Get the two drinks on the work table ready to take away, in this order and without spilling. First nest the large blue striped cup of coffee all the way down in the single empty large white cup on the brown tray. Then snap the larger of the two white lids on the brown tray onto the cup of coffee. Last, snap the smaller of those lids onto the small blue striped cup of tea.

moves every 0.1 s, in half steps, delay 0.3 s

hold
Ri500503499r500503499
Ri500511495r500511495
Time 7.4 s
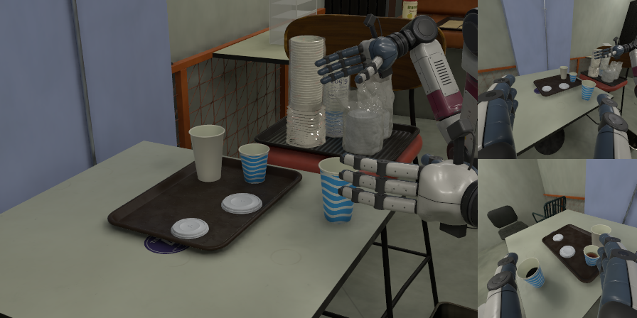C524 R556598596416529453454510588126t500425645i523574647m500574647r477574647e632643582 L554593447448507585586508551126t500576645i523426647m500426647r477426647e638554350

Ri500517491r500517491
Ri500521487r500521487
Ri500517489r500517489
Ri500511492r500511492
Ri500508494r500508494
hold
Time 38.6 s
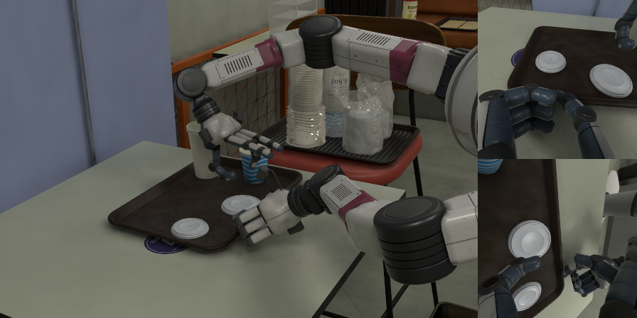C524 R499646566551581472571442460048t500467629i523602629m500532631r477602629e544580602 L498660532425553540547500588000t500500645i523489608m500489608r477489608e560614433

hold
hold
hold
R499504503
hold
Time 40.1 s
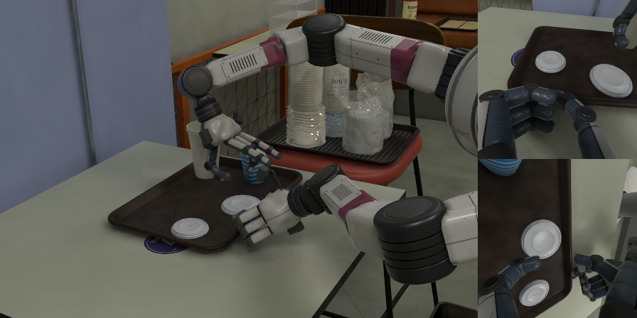C524 R495649568538590479579457457048t500466629i523602629m500532631r477602629e547579604 L498660532425553540547500588000t500500645i523489608m500489608r477489608e560614433

R493518505
R496508502502500504500
hold
hold
hold
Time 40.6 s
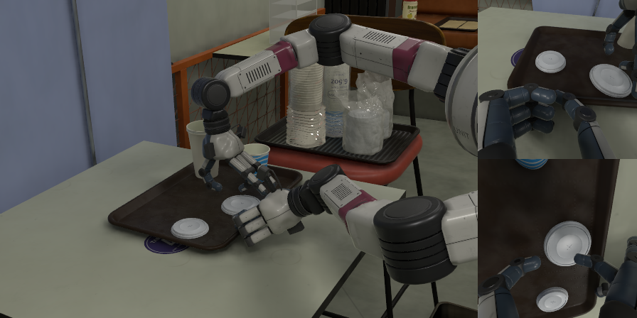C524 R491659572516598492586482453048t500466629i523602629m500532631r477602629e551580608 L498660532425553540547500588000t500500645i523489608m500489608r477489608e560614433

R500516500
R501530497
R501534497
R501528497
R504518498 Lt500508503
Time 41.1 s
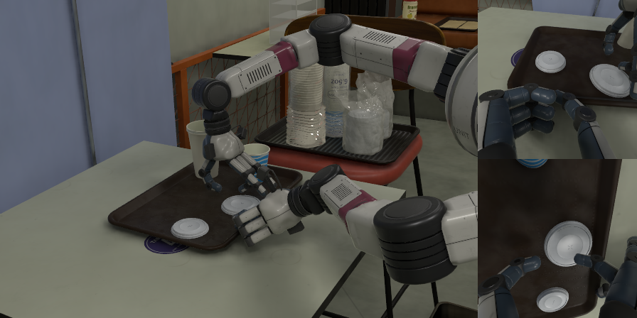C524 R491660571515598492586483453048t500466629i523602629m500532631r477602629e551581608 L498660532425553540547500588000t500500645i523489608m500489608r477489608e560614433

R507512497
R508506494
R510504494
hold
R504504498
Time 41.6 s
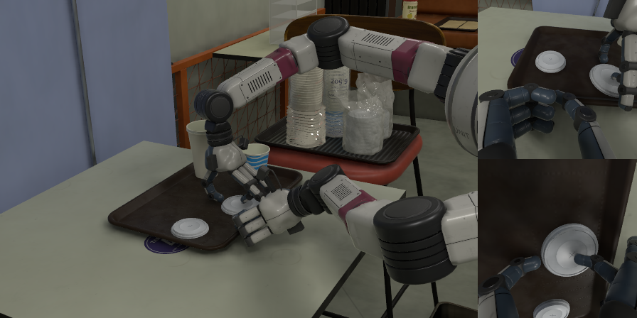C524 R492666571515598492587483453048t500467629i523602629m500532631r477602629e550582608 L498660532425553540547500588000t500500645i523489608m500489608r477489608e560614433

hold
hold
R502492499498500494500t500503500
R502480499496500491500
R501472497494500492500t500504500 Lt500507504
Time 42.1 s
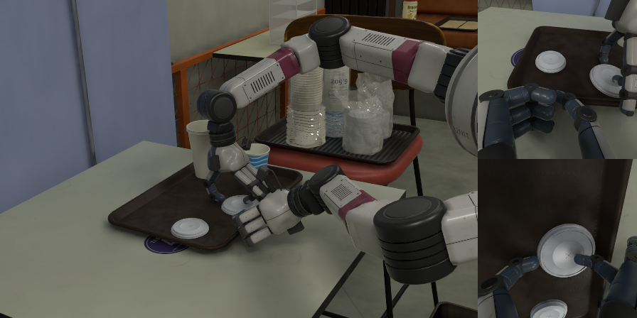C524 R493666570515599492587483453050t500464629i523602629m500532631r477602629e551582609 L498660532425553540547500588000t500500645i523489608m500489608r477489608e560614433

R503474497494500492500t500505500
R504484498
Rt500506499
hold
hold
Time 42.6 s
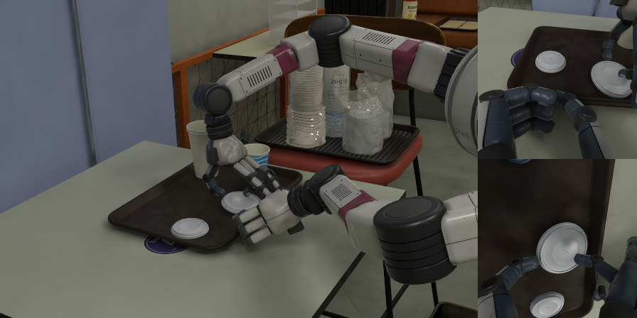C524 R494661570520597489585477453051t500464630i523602629m500532631r477602629e551581608 L498660532425553540547500588000t500500645i523489608m500489608r477489608e560614433

R503494497498500494500t500506499
R505484496496500491500t500507498
R507480495494498490500
R508480494494498490500
R510480494493500488500
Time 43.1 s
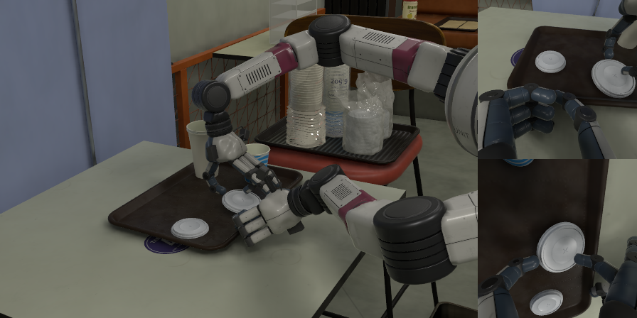C524 R494659570521597488585475453050t500464631i523602629m500532631r477602629e551581608 L498660532425553540547500588000t500500645i523489608m500489608r477489608e560614433

R512480493492500486500t500506500
R510484494495500487500
R508490494495500489500
R507496495t500504501
hold
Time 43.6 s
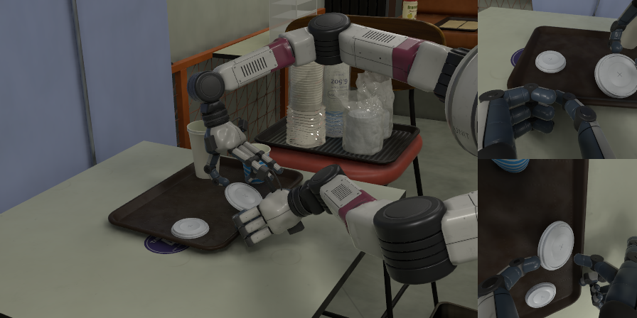C524 R496653569530594483583466455048t500466629i523602629m500532631r477602629e550579607 L498660532425553540547500588000t500500645i523489608m500489608r477489608e560614433

Rt500502502
Rt500501502
Rt500500502
R504504498498498494500t500500502
R505500496494498490500t500500502
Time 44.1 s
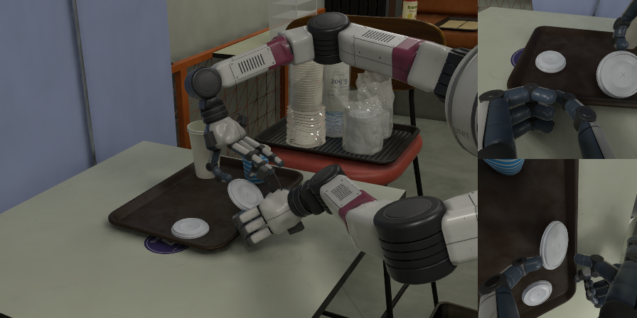C524 R496651568533592482581462455045t500469628i523602629m500532631r477602629e549579607 L498660532425553540547500588000t500500645i523489608m500489608r477489608e560614433

R507494495491500484500t500499502
R508488494489500479500
R508488494488500477500
R507490495486500476500
R506492498486500477500t500499502
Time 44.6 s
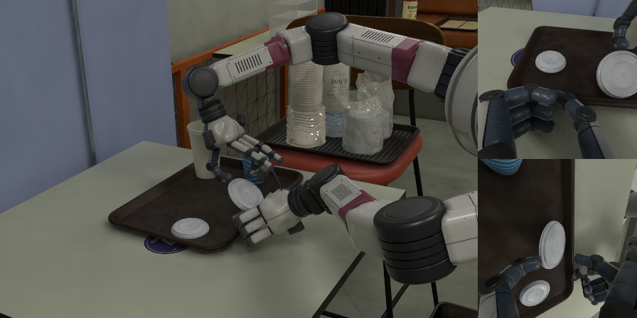C524 R497649568538590479579456457046t500468629i523602629m500532631r477602629e548579605 L498660532425553540547500588000t500500645i523489608m500489608r477489608e560614433

R504496498491498482500
R503500497495498489500
R501502497t500498502
R502504499498500496500
hold
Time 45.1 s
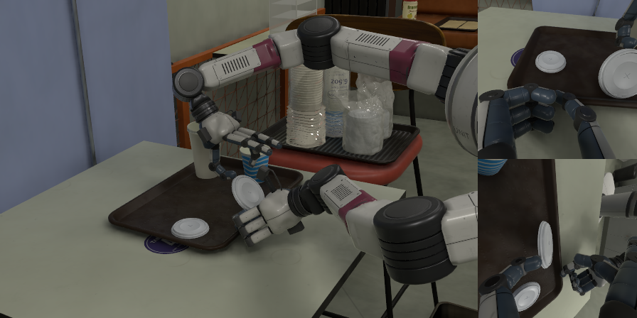C524 R499645567553579471570439462046t500468630i523602629m500532631r477602629e543581600 L498660532425553540547500588000t500500645i523489608m500489608r477489608e560614433

hold
R502504499495500493500t500497502
R502502499493500488500
R502498499491500482500
R503496497489500479500e474510469
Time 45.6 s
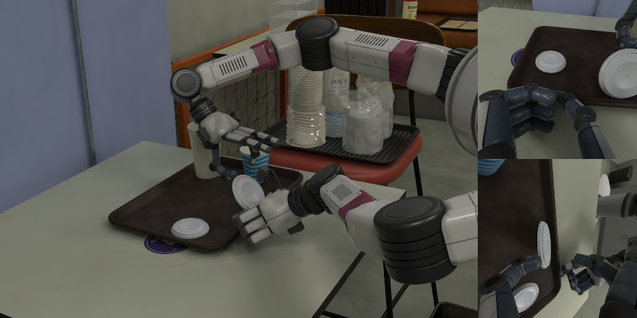C524 R499645567555578470569437463047t500468630i523602629m500532631r477602629e543581600 L498660532425553540547500588000t500500645i523489608m500489608r477489608e560614433

R503496497488500477500t500497501
R503498497488500477500
R503500497490498480500e475508465
R504500498492498486500e477492466
Rt500498501
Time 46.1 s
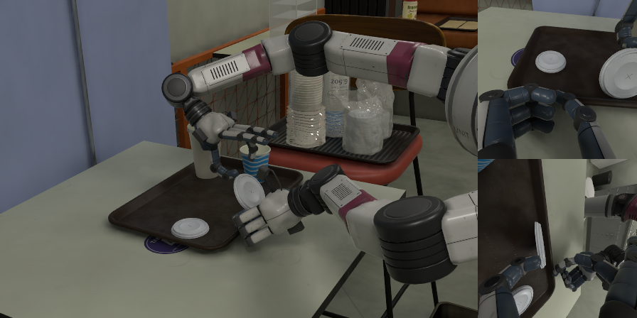C524 R500642566565567464559426468047t500467630i523602629m500532631r477602629e538583594 L498660532425553540547500588000t500500645i523489608m500489608r477489608e561614433

Rt500501499
Rt500501498
Rt500501498
hold
R502506499501500502500
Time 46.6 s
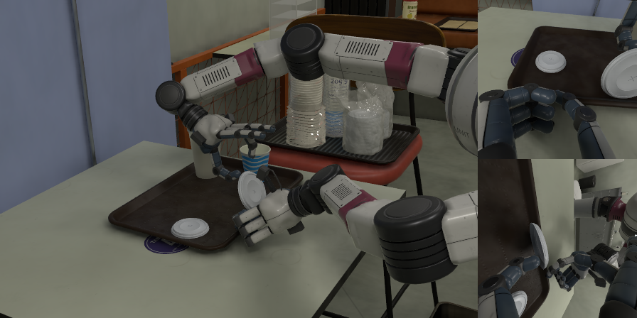C524 R501642566571558461551419472049t500465631i523602629m500532631r477602629e534583588 L498660532425553540547500588000t500500645i523489608m500489608r477489608e561614433

R507510495505500507500
R514514492508500514500
R516518491511502521500e538476551
R513522495515502526500e541480552 Lt500507503
R504524498517500530500e541484546
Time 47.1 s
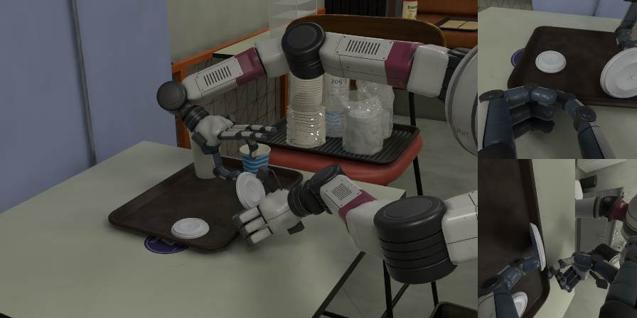C524 R501643566570560462553420471048t500466629i523602629m500532631r477602629e535582590 L498660532425553540547500588000t500500645i523489608m500489608r477489608e561613433

R497524499517500532500e539494542
R496522502517500532500e538502540
R496518502513500527500e531508533
R496514502510500520500e523508523
R498510501506500510500
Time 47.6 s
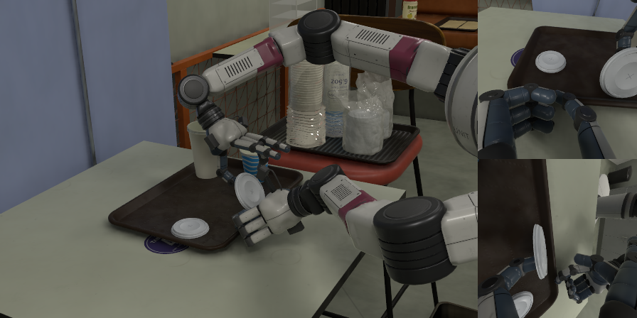C524 R504648564553580471570439462048t500466629i523602629m500532631r477602629e545577602 L498660532425553540547500588000t500500645i523489608m500489608r477489608e560614433

R498506501502500506500
hold
hold
hold
Rt500504500m500495500
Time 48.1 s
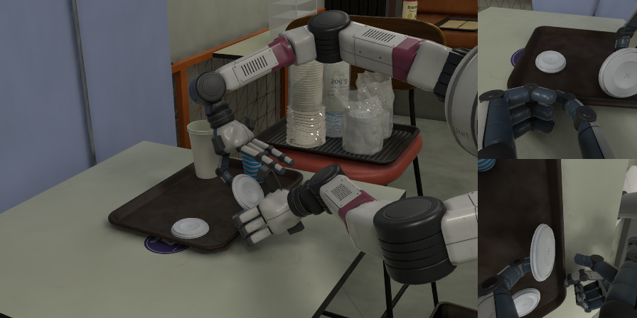C524 R503651565540589478578455458048t500466629i523602629m500532631r477602629e550578607 L498660532425553540547500588000t500500645i523489608m500489608r477489608e560614433

hold
Rt500504500m500495500
Rt500505500m500495500
Rt500506500m500495500
Rm500495500
Rt500504500m500495500
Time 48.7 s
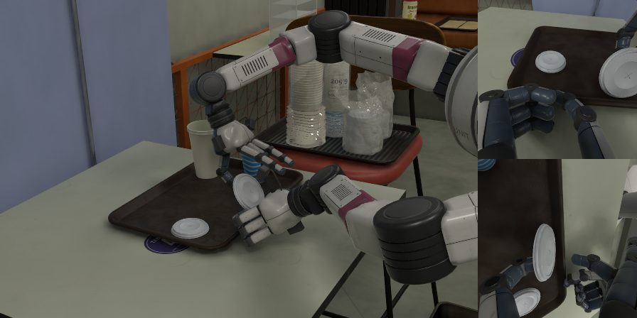C524 R503651565540589478578455458040t500470629i523602629m500527631r477602629e550578607 L498660532425553540547500588000t500500645i523489608m500489608r477489608e560614433

Rt500503500m500495500
Rt500503500m500495500
Rt500503500m500495500
Rt500504500m500495500
Rt500504500m500495500
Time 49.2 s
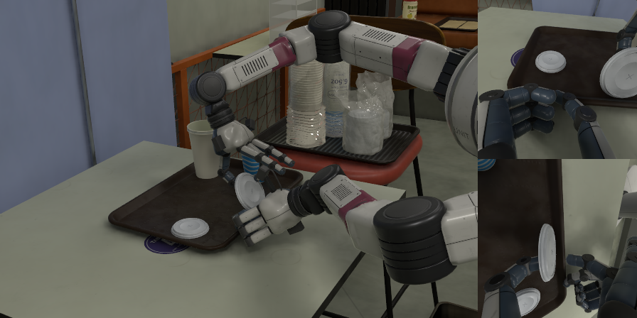C524 R503651565540589478578455458027t500475629i523602629m500520631r477602629e550578607 L498660532425553540547500588000t500500645i523489608m500489608r477489608e560614433

Rt500504500m500495500
Rt500504500m500495500
Rt500505499m500495500
Rt500505499m500495500
Rt500505499m500495500
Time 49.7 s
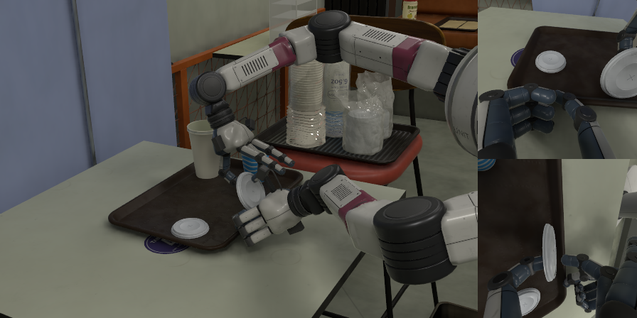C524 R503651565540589478578455458015t500480630i523602629m500513631r477602629e550578607 L498660532425553540547500588000t500500645i523489608m500489608r477489608e560614433

Rt500505500m500495500
Rt500504500
Rt500502500m500499500
Rt500501498i500499501m500496497r500499501
Rt500501498i500495504m500495496r500495504
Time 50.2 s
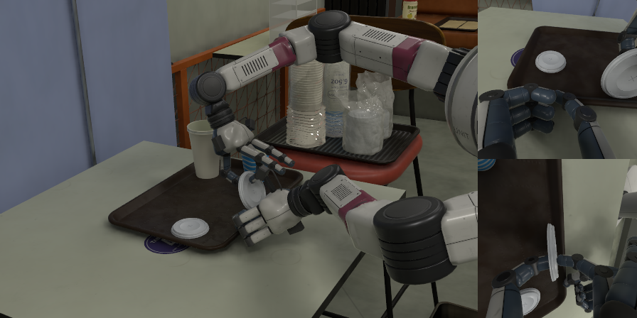C524 R503651565540589478578455458002t500486629i523602629m500506631r477602629e550578607 L498660532425553540547500588000t500500645i523489608m500489608r477489608e560614433

Rt500503498i500494505m500494497r500494505
Rt500503499i500494505r500494505
Ri500494505r500494505
Ri500494505r500494505
Ri500493505r500493505 Lt500506503
hold
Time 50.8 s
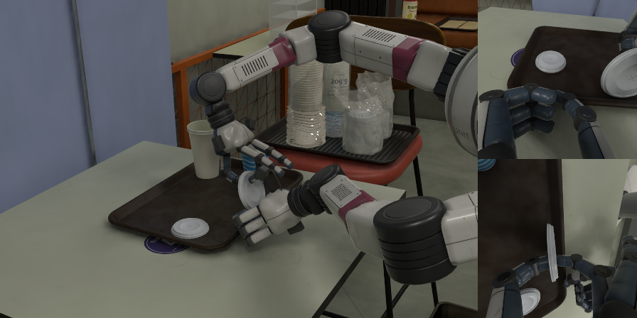C524 R503651565540589478578455458000t500487629i523597633m500505631r477597633e550578607 L498660532425553540547500588000t500500645i523489608m500489608r477489608e560614433

Ri500498501r500498501
R498498501i500498501r500498501
R498482501500506500500
R497462503501514502500i500497501r500497501
R494434507501524502500
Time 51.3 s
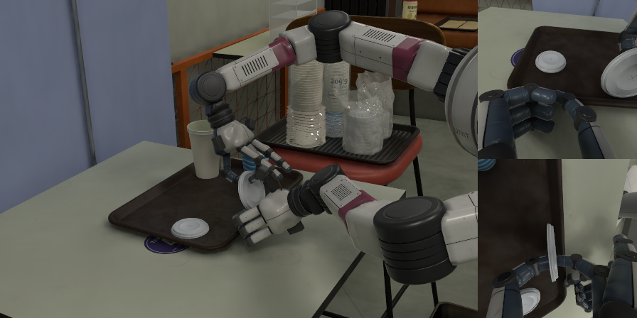C524 R503651565540589478578455458000t500487629i523589639m500505631r477589639e550578607 L498660532425553540547500588000t500500645i523489608m500489608r477489608e560614433

R490416508503532501500
R489418515503540501500
R489434526501544502500
R490452532500548500500
R490466532499552498500
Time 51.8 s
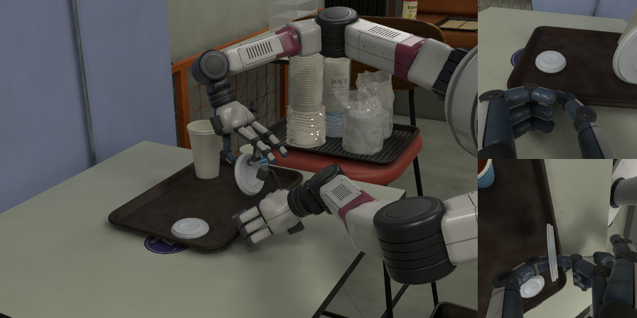C524 R502638565534590473571456445000t500487629i523586640m500505631r477586640e555576611 L498660532425553540547500588000t500500645i523489608m500489608r477489608e560614433

R490472534499554498500
R491474536500554500500
R489474537500554500500
R489474537499554498500
R490478539497554499500
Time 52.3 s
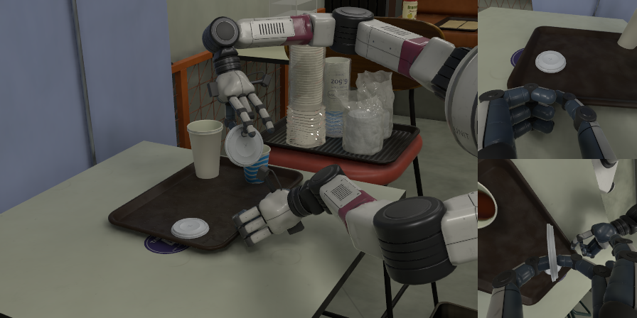C524 R499625573519590461541457419000t500487629i523586640m500505631r477586640e564577618 L498660532425553540547500588000t500500645i523489608m500489608r477489608e560614433

R490482539498554501500
R491484536496552502500
R491486536492550506500
R491492536485548511500
R492494538478546515500
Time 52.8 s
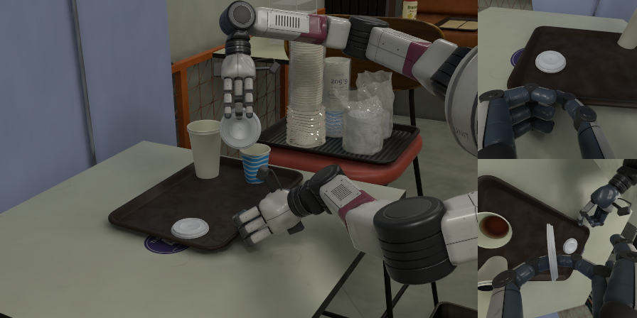C524 R496618582498590456497456410000t500487629i523586640m500505631r477586640e574583623 L498660532425553540547500588000t500500645i523489608m500489608r477489608e560614433

R492498538475544517500
R492500538475544519500
R491504536475544519500
R490504534475546519500
R492508534475546519500
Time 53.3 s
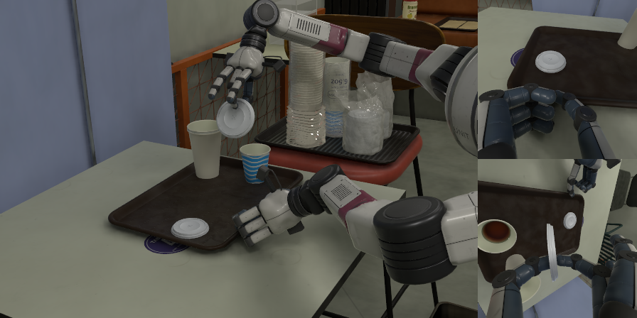C524 R494615592469581450466441427000t500487629i523586640m500505631r477586640e586596627 L498660532425553540547500588000t500500645i523489608m500489608r477489608e560614433

R493510531475544519500
R493512531476542521500
R491514532478540524500
R491518536479534533500
R490524539483528542500
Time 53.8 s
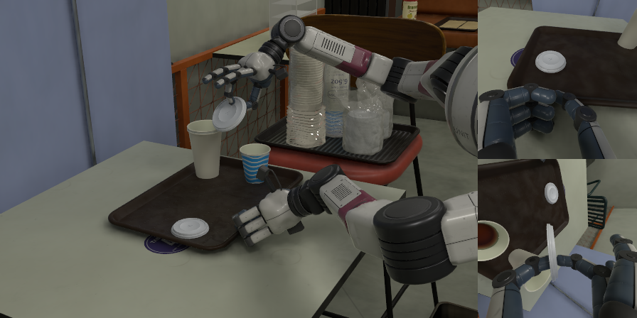C524 R491616601437562453454421459000t500487629i523586640m500505631r477586640e601612627 L498660532425553540547500588000t500500645i523489608m500489608r477489608e560614433

R488530539484524545500
R489532537484522545500
R490532534484522545500
R491530530485520543500
R490526524490516532500
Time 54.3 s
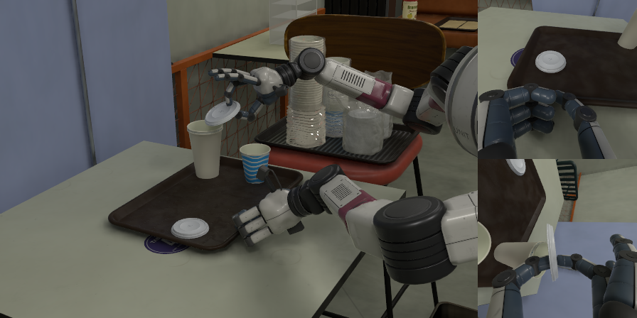C524 R488620610411530466473405487000t500487629i523586640m500505631r477586640e613632618 L498660532425553540547500588000t500500645i523489608m500489608r477489608e560614433

R492518516491512521500
R495510509496506510500
hold
hold
hold
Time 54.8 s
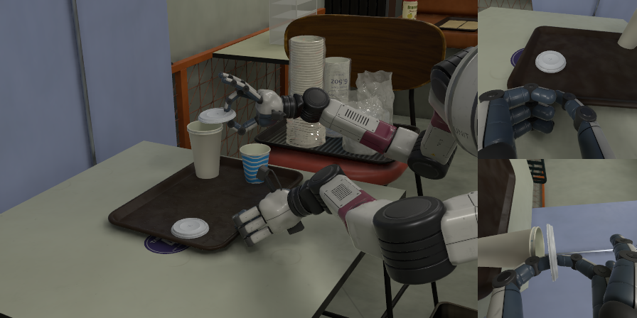C524 R486625617402496479504400500000t500487629i523586640m500505631r477586640e613652601 L498660532425553540547500588000t500500645i523489608m500489608r477489608e560614433

R499512503
R498522505
R496528506
R496526506t500502499m500496498
R497516503t500501500m500499500
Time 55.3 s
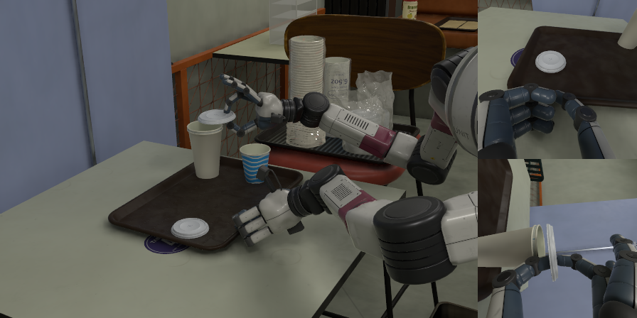C524 R486627618402495480505400501000t500487629i523586640m500505631r477586640e613654600 L498660532425553540547500588000t500500645i523489608m500489608r477489608e560614433

Rt500499500m500501500
Rt500498500m500502500
Rt500496499m500503499
Rt500495500m500504500
Rt500492500i500508495m500511500r500508495
Rt500496500i500512492m500510500r500512492
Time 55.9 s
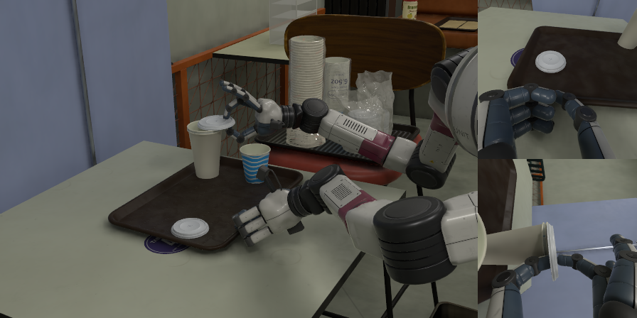C524 R486631619402495480505400501003t500486629i523586640m500506631r477586640e612655598 L498660532425553540547500588000t500500645i523489608m500489608r477489608e560614433

Rt500499500i500512492r500512492
Ri500509493r500509493
Rr500505496
Ri500504497r500504497
R498504501
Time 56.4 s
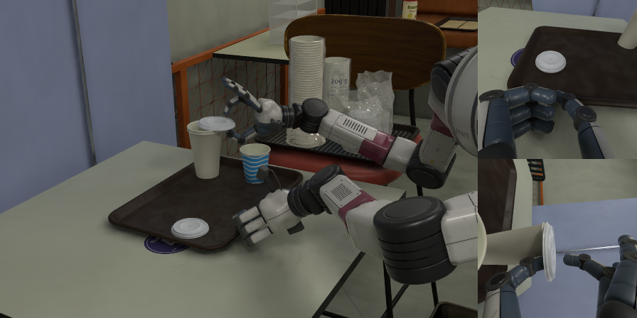C524 R486631619402495480505400501020t500480629i523598633m500517631r477598633e612655598 L498660532425553540547500588000t500500645i523489608m500489608r477489608e560614433

R499506503
R501508502
R500510500
R500510500
R500510500
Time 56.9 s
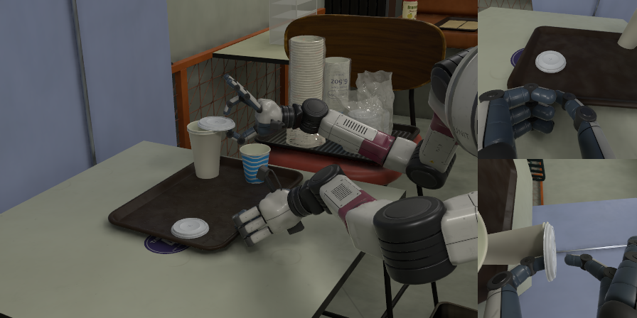C524 R486631619402495480505400501020t500480629i523603629m500518631r477603629e612656598 L498660532425553540547500588000t500500645i523489608m500489608r477489608e560614433

R501510502 Lt500506504
hold
R498504501
hold
hold
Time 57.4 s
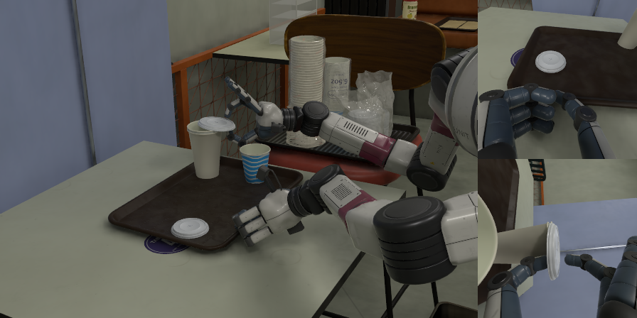C524 R486633619402495480505400501020t500481629i523603629m500518631r477603629e612656596 L498660532425553540547500588000t500500645i523489608m500489608r477489608e560614433

R507508501
R516512502 Lt500507503
R527510502
R532504504
R535504505
R528500504 Lt500507503
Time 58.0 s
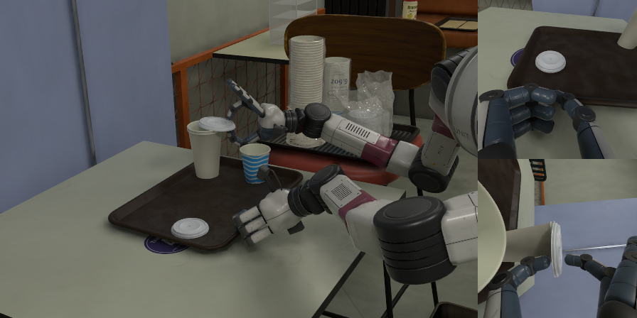C524 R488634619402495480505400501020t500481629i523603629m500518631r477603629e613657595 L498660532425553540547500588000t500499645i523489608m500489608r477489608e560614433

R514492503
R503484501
R498482501e505488513
R498484501e505490513 Lt500507503
Re503494507
